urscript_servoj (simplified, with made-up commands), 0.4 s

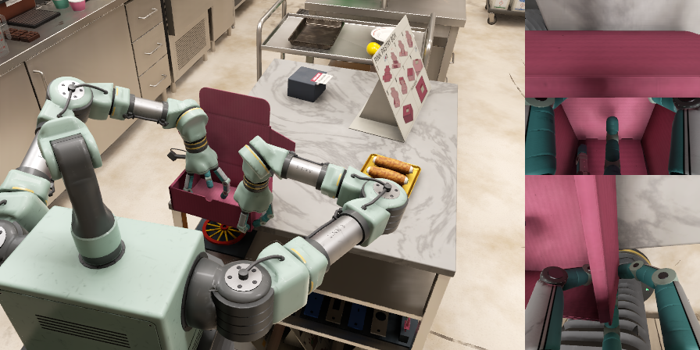R joints 85 39 -82 122 -129 106 2, 436 -122 25, 10 14 -99, -68 -72 -17, 16, tips 0 -18 143, 12 8 142, -13 6 142. L joints 108 13 -120 85 -81 70 61, 532 16 21, -2 -17 -98, 93 35 -8, 65, tips 0 41 147, 35 -21 146, -35 -20 146. Torso joints 246. Base. Camera -390 -350 867, 76 18 -62, 23 -97 0
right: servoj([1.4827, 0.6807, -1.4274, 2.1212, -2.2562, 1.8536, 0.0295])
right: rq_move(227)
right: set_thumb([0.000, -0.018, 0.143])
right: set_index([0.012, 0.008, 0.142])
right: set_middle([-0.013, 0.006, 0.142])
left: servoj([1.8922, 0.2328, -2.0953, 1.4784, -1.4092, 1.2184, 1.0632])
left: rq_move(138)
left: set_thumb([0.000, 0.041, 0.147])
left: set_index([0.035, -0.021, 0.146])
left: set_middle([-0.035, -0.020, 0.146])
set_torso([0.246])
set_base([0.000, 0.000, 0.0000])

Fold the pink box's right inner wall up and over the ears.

right: servoj([1.4150, 0.7566, -1.3547, 2.1495, -2.2241, 1.7569, 0.0232])
right: rq_move(255)
right: set_thumb([0.000, -0.004, 0.136])
right: set_index([-0.003, -0.003, 0.133])
right: set_middle([0.006, 0.006, 0.133])
left: servoj([1.8726, 0.2442, -2.1017, 1.4974, -1.4228, 1.1864, 1.0800])
left: rq_move(108)
left: set_thumb([0.000, 0.040, 0.147])
left: set_index([0.060, -0.026, 0.148])
left: set_middle([-0.034, -0.020, 0.146])
